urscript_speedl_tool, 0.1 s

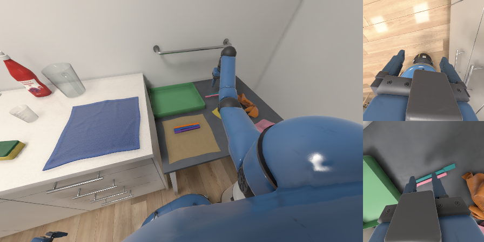R 244 485 738, -4 98 19, 100 4 0, 42. L -560 774 -93, 0 100 0, 12 0 99, 94. Base. Head -25 50. Camera 1338, 0 77 64, 100 0 0

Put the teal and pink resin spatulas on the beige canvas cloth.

speedl(in_tool([-0.012, 0.010, 0.010, -0.05, -0.05, 0.63]), a=5) # right
rq_move(141) # right
speedl(in_tool([0.000, 0.000, 0.000, 0.00, 0.00, 0.00]), a=5) # left
rq_move(0) # left
set_base([0.000, 0.000, 0.00])
set_head([0.00, 0.00])
